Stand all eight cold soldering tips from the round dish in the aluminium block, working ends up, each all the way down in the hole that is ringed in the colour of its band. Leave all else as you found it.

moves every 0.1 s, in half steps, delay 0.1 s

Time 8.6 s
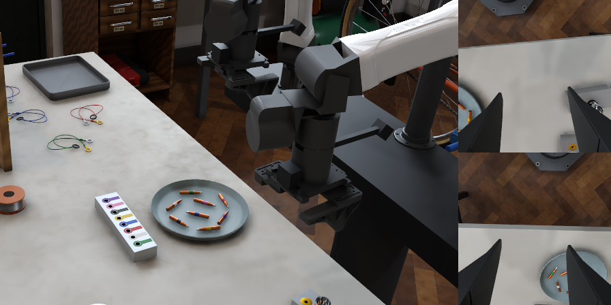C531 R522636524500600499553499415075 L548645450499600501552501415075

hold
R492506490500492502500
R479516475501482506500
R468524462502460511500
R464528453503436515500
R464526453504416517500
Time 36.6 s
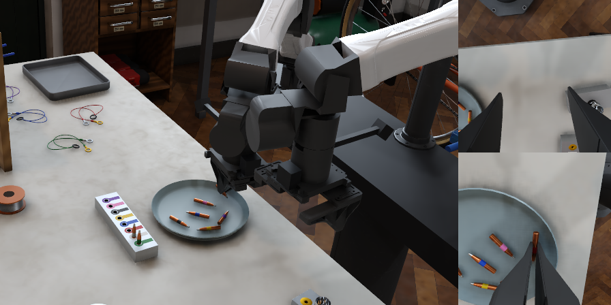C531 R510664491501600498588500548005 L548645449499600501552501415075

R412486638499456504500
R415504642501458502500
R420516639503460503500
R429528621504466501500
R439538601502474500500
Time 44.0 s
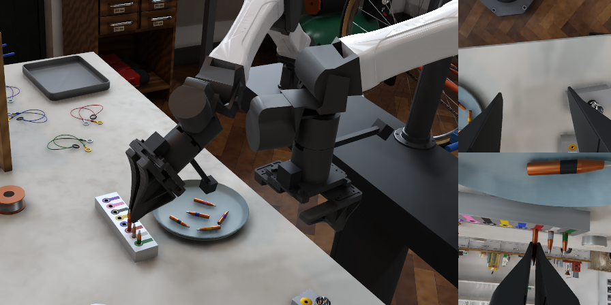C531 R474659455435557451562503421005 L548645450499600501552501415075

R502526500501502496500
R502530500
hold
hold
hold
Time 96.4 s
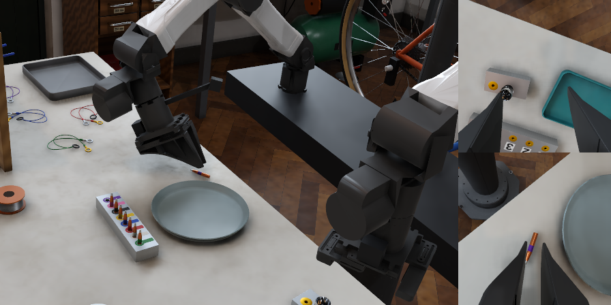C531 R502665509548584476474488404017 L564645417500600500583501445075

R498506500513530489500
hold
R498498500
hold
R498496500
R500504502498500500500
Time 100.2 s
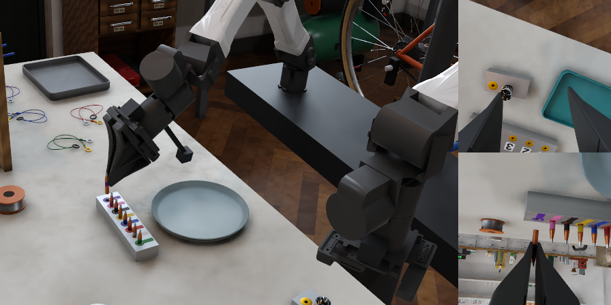C531 R462656474434556450561500420005 L564645417500600500583501445075

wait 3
R502516499499502496500
R504526501499504494500
R507528497499504494500
R502522499
R498516500
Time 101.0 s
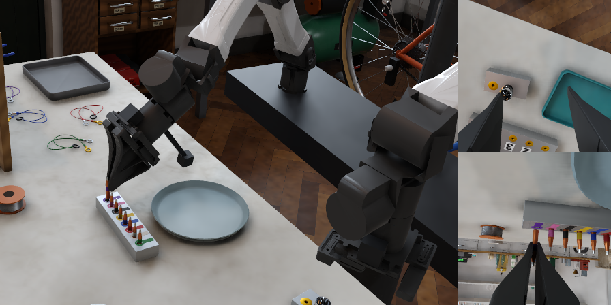C531 R463659474435558451559498419005 L564645417500600500583501445075

R502518499500500498500
R504520501501502496500
R508520502501502494500
R505516503505498497500
R501514506510494502500
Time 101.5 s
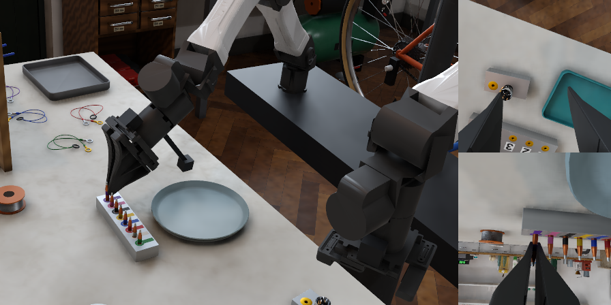C531 R462661474435558451558497419005 L564645417500600500583501445075

R503516503508496500500
R501518502503500497500
R502520500
R502518499499500498500
R502514499
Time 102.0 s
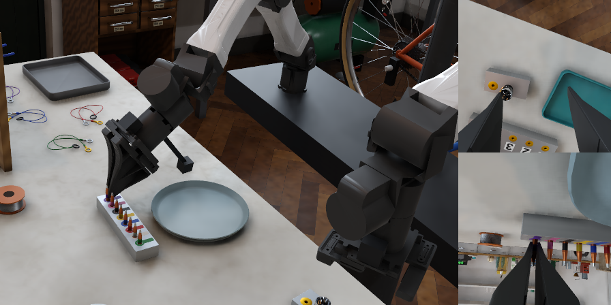C531 R462662474435559452559499419005 L564645417500600500583501445075

hold
R502514499500500498500
hold
hold
R500500500500500500500
R502500499
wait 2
R500502500500500500510
R500502500500500500506
hold
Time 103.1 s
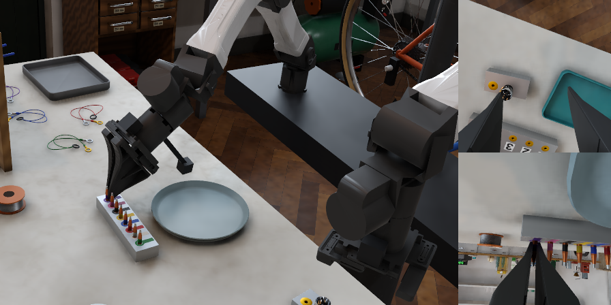C531 R463662474435558451559499419007 L564645417500600500583501445075

hold
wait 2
R517480506500498498500
R536456514501498496500
R558430534505498489500
R577410549510500484529
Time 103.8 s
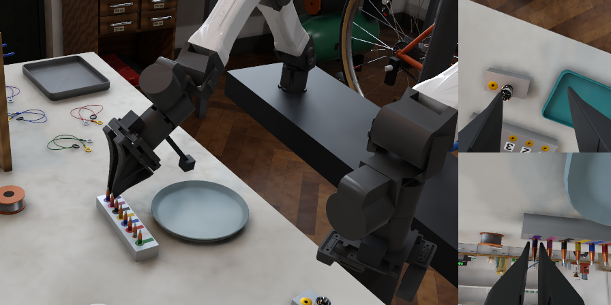C531 R464660475436559451560499420011 L564645417500600500583501445075

R589400560513500480500
R590404564515502479500
R578428561514500483500
R561454553511500488500
R539476534508500494500
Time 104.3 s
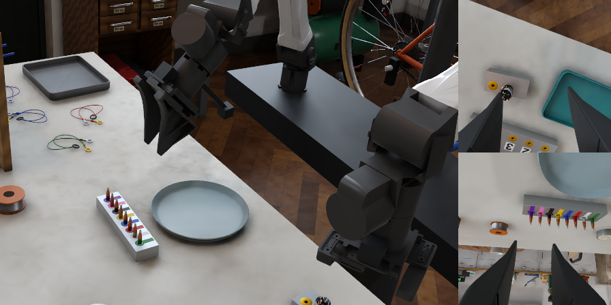C531 R481642486444571457559498420040 L564645417500600500583501445075

R521488517
hold
hold
hold
hold
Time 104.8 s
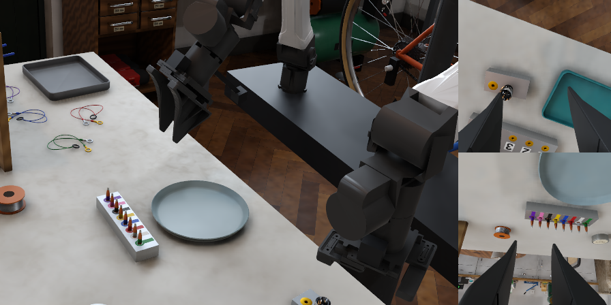C531 R485639490446574459559499420040 L564645417500600500583501445075

hold
hold
hold
hold
hold
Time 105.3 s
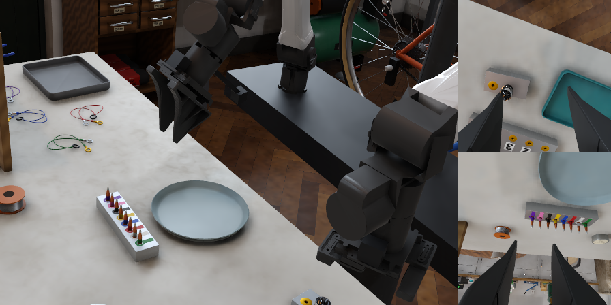C531 R485639490446574459559499420040 L564645417500600500583501445075

done
